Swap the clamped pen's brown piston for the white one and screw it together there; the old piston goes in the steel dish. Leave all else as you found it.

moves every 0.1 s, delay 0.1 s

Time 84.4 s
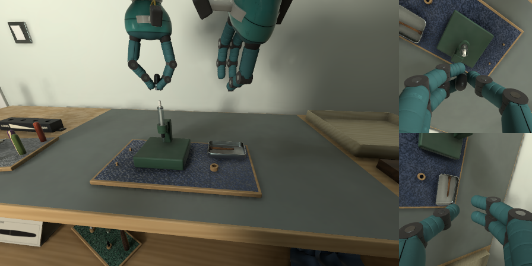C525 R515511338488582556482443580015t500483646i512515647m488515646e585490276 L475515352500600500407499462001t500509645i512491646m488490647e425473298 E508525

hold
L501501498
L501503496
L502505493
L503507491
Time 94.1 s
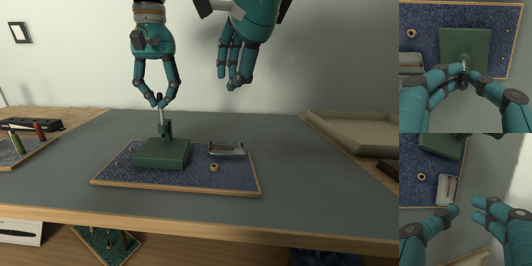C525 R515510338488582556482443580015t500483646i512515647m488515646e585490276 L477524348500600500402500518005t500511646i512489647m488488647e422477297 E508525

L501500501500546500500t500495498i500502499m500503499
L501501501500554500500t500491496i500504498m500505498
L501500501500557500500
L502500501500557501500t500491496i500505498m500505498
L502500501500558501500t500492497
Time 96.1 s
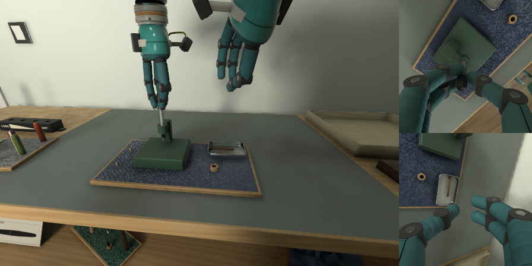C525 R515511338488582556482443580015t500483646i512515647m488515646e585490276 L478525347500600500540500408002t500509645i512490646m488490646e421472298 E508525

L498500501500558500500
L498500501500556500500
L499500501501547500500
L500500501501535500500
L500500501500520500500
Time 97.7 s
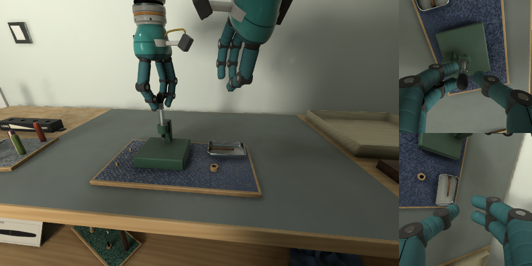C525 R515511338488582556482443580015t500483646i512515647m488515646e585490276 L477525347500600500479500402018t500518646i512483647m488483647e421471297 E508525

L502500500500441500500
L502500501500440500500
L501500501500440499500
L501500501500440499500
L501501501500440500500
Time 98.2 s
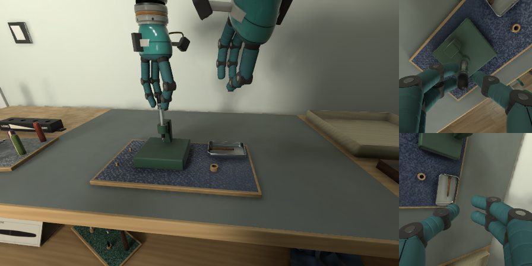C525 R515511338488582556482443580015t500483646i512515647m488515646e585490276 L478525347500600501578500437018t500518646i512483647m488483646e421472298 E508525

L501501501499440500500e503506501
L501500501500440500500
L500500502500440500500
L500498502500440500500
L499500501500440499500
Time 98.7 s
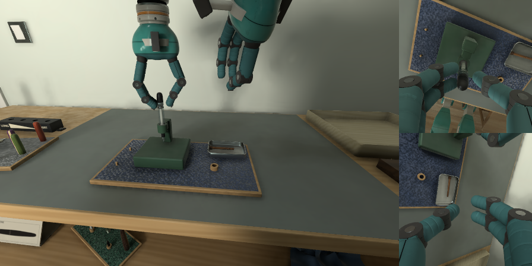C525 R515510338488582556482443580015t500483646i512515647m488515646e585489276 L478524348500600500595500532018t500518646i512483647m488483646e423473298 E508525

L499501501500440500500
L498500502500440500500
L499500501500440500500
L498500500500440500500
L498500500500440500500
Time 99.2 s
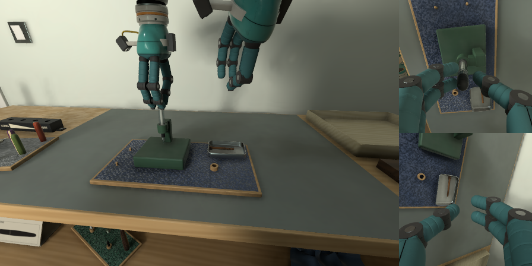C525 R515510338488582556482443580015t500483646i512515647m488515646e585489276 L478525348500600500514500599018t500518646i512483647m488483646e423474298 E508525

L498500500500440500500
L499500499500440499500
L499500499500440499500e500507499
L499500499500440500500
L499500498499442500500
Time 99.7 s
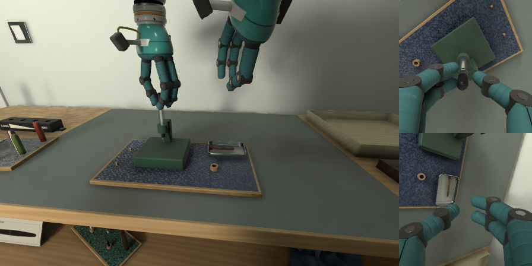C525 R515510338488582556482443580015t500483646i512515647m488515646e585490276 L477524348500600500418500557018t500518646i512483647m488483646e422477298 E508525

L500501498500451500500
L500500499500463500500
L500500500500480500500
L500500500500493500500
hold
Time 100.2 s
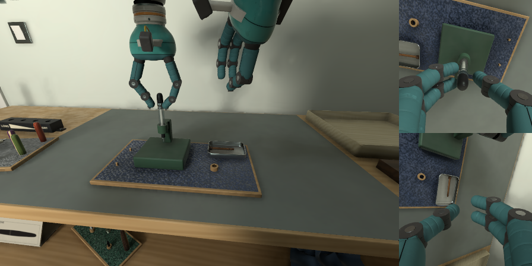C525 R515511338488582556482443580015t500483646i512515647m488515646e585490276 L477525347500600500400500493018t500518646i512483647m488483646e423478297 E508525

hold
L500500500500502500500t500496500i500504500m500504500
L500500500500504500500t500495500i500505500m500505500
L500500500500506500500t500495500i500505500
L500500500500507500500t500495500i500505500m500505500
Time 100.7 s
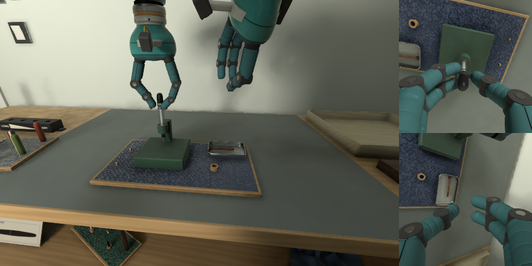C525 R515511338488582556482443580015t500483646i512515647m488515646e585490276 L477525347500600500400500497011t500514646i512487647m488486647e423479297 E508525

L500500500500511500500t500495500i500505500m500505500
L500499501500517500500t500495500i500505500m500505500
L500499501500526500500t500500499i500506500m500500499
L500500501500536500500t500498499i500502499m500502499
L501500502500546500500t500494497i500504498m500505498
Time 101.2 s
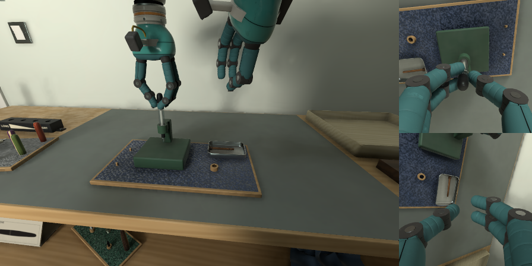C525 R515511338488582556482443580015t500483646i512515647m488515646e585490276 L477525348500600500405500530005t500512646i512491648m488489647e422478297 E508525

L501500502500554500500t500490496i500505497m500507498
L501500501500557500500t500489496i500507497m500508498
L502500501500558500500t500490496
L502500500500558500500m500507497
L502500500501558500500
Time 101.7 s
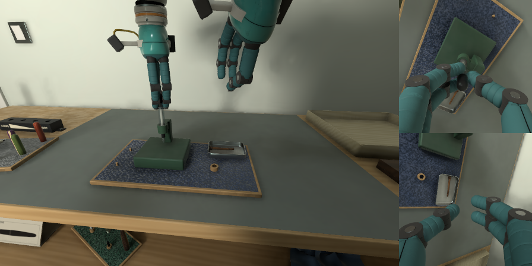C525 R515511338488582556482443580015t500483646i512515647m488515646e585490276 L477525348500600499474500597002t500510645i512491647m488490647e423475298 E508525

L502500500501558500500
L502500499500558501500
L501500499500557501500
L501500499500557500500
L500500499500558500500
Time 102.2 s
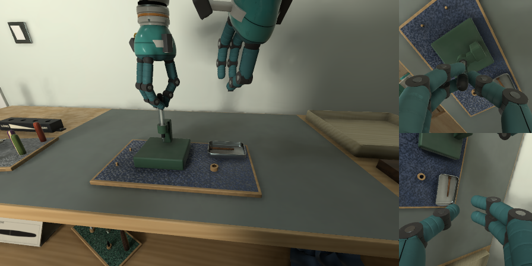C525 R515511338488582556482443580015t500483646i512515647m488515646e585490276 L478525348500600500579500561001t500510645i512491647m488490647e423473298 E508525

L500500498500558500500
L500500498500558500500
L500500498500558500500
L500500499500558500500
L499500499500557500500
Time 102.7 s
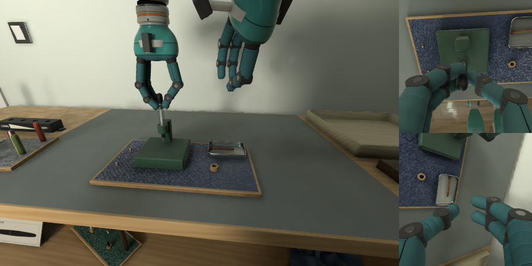C525 R515511338488582556482443580015t500483646i512515647m488515646e585490276 L478525347500600500591500460001t500510645i512491647m488490647e422472298 E508525

L499500499500557500500
L499500499500558500500
L499500500500558500500
L499500500500558500500
L498500500500558500500
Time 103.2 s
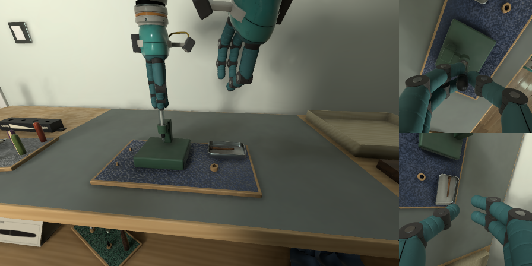C525 R515511338488582556482443580015t500483646i512515647m488515646e585490276 L478525347500600500520500402001t500510645i512492647m488490647e421471298 E508525

L498500500500556500500
L499500501500547500500
L499500501500535500500
L500500500500520500500
L500500500
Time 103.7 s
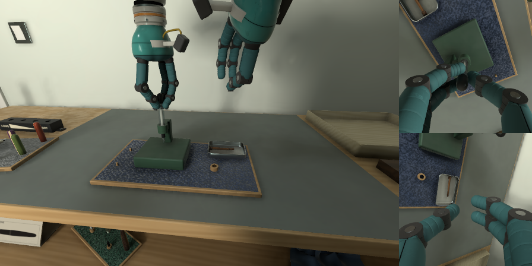C525 R515511338488582556482443580015t500483646i512515647m488515646e585490276 L477525347500600500440500420001t500510645i512492647m488490646e421471298 E508525

hold
hold
L500500500500499500500t500493497i500505498m500505498
L500500500500498500500t500499499i500499499m500500499
L500500500500497500500t500507500i500493500m500494500
L500500500500493500500t500509500i500491500m500493500
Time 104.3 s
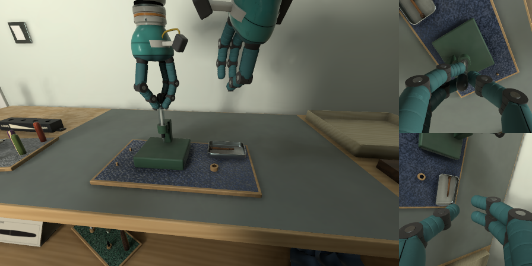C525 R515511338488582556482443580015t500483646i512515647m488515646e585490276 L477525347500600500440500420004t500511645i512490647m488489646e421470298 E508525

L500500500500482500500t500509500i500491500m500493500
L501500500500469500500t500505500
L501500499500455500500t500501500i500498500m500498500e501505500
L501500499500446500500
L502500500500441500500
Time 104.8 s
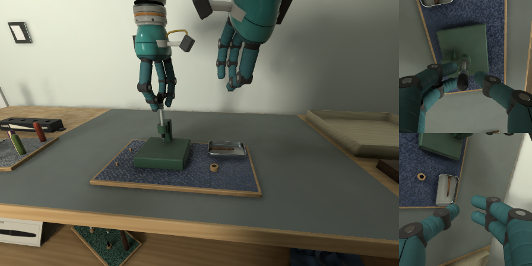C525 R515511338488582556482443580015t500483646i512515647m488515646e585490276 L477525346500600500490500400021t500520645i512481646m488482646e421472297 E508525

L502500501500440500500
L501500501500440500500
L500500500500440499500
L501500500500440499500
L501500501500440500500
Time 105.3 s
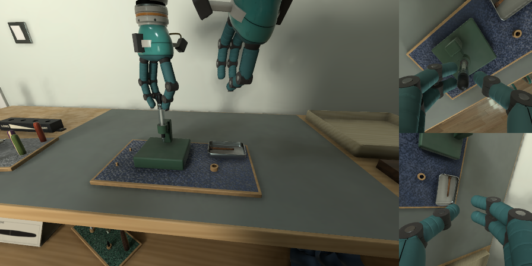C525 R515511338488582556482443580015t500483646i512515647m488515646e585490276 L478525347500600500578500437020t500519645i512482647m488482646e421473298 E508525

L501500501500440500500
L501500501500440500500
L500500501500440500500
L500500501500440500500
L501500501500440500500
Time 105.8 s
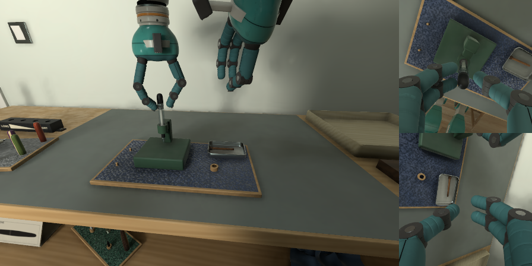C525 R515511338488582556482443580015t500483646i512515647m488515646e585490276 L478525347500600500585500552020t500519645i512482647m488482646e422474298 E508525

L501500501500440500500
L500500501500440500500
L500500502500440499500e502507500
L500500502500440499500
L499501501500440500500
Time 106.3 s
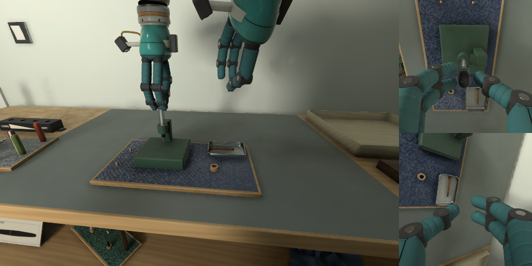C525 R515511338488582556482443580015t500483646i512515647m488515646e585490276 L478525348500600500503500600020t500519645i512482647m488482646e423475298 E508525

L499500502500440500500
L499500502500440500500
L498500501500440500500
L497500501500442500500
L497500500500451499500
